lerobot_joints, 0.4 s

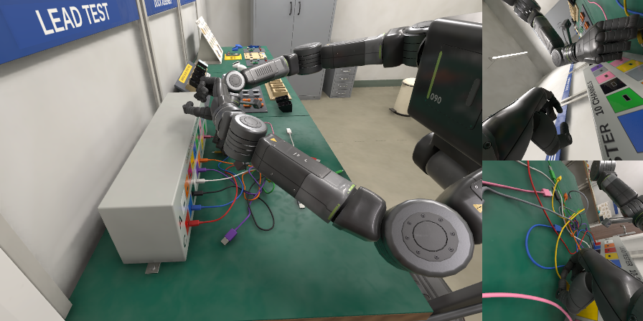R joints 81 38 -83 68 118 -55 -100, 614 -160 0, 42 12 -90, -28 96 0, 0, tips 17 38 106, 19 51 108, 6 45 63, -10 43 57, -22 42 51. L joints 66 15 -54 73 -48 20 25, 677 -81 214, 89 -45 2, 45 87 -22, 10, tips 17 -29 106, 17 -65 108, 6 -43 75, -10 -40 66, -21 -39 60. Torso joints 222. Base. Camera 569 512 431, -2 -83 -56, -100 4 -2
{"right_j1.pos": 80.7, "right_j2.pos": 38.1, "right_j3.pos": -83.4, "right_j4.pos": 67.7, "right_j5.pos": 117.6, "right_j6.pos": -55.3, "right_j7.pos": -100.3, "right_grip.pos": 0, "right_thumb_x.pos": 17.1, "right_thumb_y.pos": 37.8, "right_thumb_z.pos": 106.4, "right_index_x.pos": 19.2, "right_index_y.pos": 50.9, "right_index_z.pos": 108.1, "right_middle_x.pos": 6.4, "right_middle_y.pos": 44.9, "right_middle_z.pos": 63.5, "right_ring_x.pos": -10.2, "right_ring_y.pos": 42.9, "right_ring_z.pos": 56.6, "right_little_x.pos": -22.1, "right_little_y.pos": 41.8, "right_little_z.pos": 51.5, "left_j1.pos": 65.7, "left_j2.pos": 15.4, "left_j3.pos": -54.2, "left_j4.pos": 72.9, "left_j5.pos": -48.3, "left_j6.pos": 20.0, "left_j7.pos": 24.8, "left_grip.pos": 10, "left_thumb_x.pos": 17.3, "left_thumb_y.pos": -29.5, "left_thumb_z.pos": 106.3, "left_index_x.pos": 17.4, "left_index_y.pos": -65.2, "left_index_z.pos": 108.4, "left_middle_x.pos": 6.4, "left_middle_y.pos": -43.1, "left_middle_z.pos": 74.6, "left_ring_x.pos": -10.0, "left_ring_y.pos": -40.1, "left_ring_z.pos": 66.2, "left_little_x.pos": -21.1, "left_little_y.pos": -38.6, "left_little_z.pos": 60.0, "t1.pos": 221.9, "forward.pos": 0.0, "left.pos": 0.0, "turn_left.pos": 0.0}

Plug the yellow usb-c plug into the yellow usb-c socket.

{"right_j1.pos": 80.4, "right_j2.pos": 32.7, "right_j3.pos": -80.8, "right_j4.pos": 57.0, "right_j5.pos": 121.7, "right_j6.pos": -68.0, "right_j7.pos": -116.0, "right_grip.pos": 0, "right_thumb_x.pos": 18.1, "right_thumb_y.pos": 44.1, "right_thumb_z.pos": 103.4, "right_index_x.pos": 20.3, "right_index_y.pos": 45.4, "right_index_z.pos": 105.1, "right_middle_x.pos": 6.4, "right_middle_y.pos": 44.8, "right_middle_z.pos": 63.5, "right_ring_x.pos": -10.2, "right_ring_y.pos": 42.9, "right_ring_z.pos": 56.5, "right_little_x.pos": -21.7, "right_little_y.pos": 41.3, "right_little_z.pos": 51.9, "left_j1.pos": 65.8, "left_j2.pos": 15.5, "left_j3.pos": -54.2, "left_j4.pos": 73.0, "left_j5.pos": -48.3, "left_j6.pos": 20.0, "left_j7.pos": 24.9, "left_grip.pos": 10, "left_thumb_x.pos": 17.3, "left_thumb_y.pos": -29.4, "left_thumb_z.pos": 106.3, "left_index_x.pos": 17.3, "left_index_y.pos": -65.1, "left_index_z.pos": 108.3, "left_middle_x.pos": 6.4, "left_middle_y.pos": -43.2, "left_middle_z.pos": 74.8, "left_ring_x.pos": -10.0, "left_ring_y.pos": -40.2, "left_ring_z.pos": 65.9, "left_little_x.pos": -20.7, "left_little_y.pos": -38.6, "left_little_z.pos": 60.0, "t1.pos": 221.5, "forward.pos": -0.1, "left.pos": 0.0, "turn_left.pos": 0.0}
